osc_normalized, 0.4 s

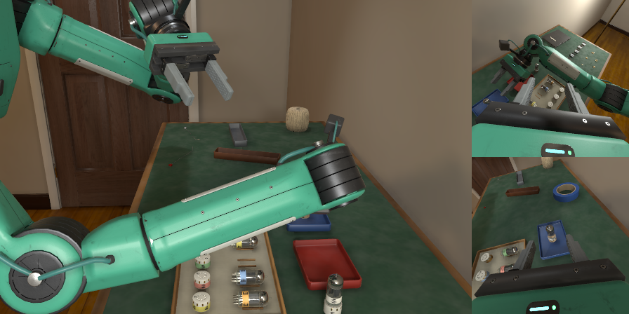R 724 -6 91, 2 86 -52, 100 -3 0, 60. L 543 -60 281, 49 -68 -54, -81 -59 2, 60. Camera 601 -705 425, -2 93 -36, 100 2 1

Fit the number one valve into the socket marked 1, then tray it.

[-0.005, -0.087, 0.126, 0.000, 0.000, 0.000, -0.09, 0.000, -0.002, 0.000, 0.000, 0.000, 0.000, -0.09]
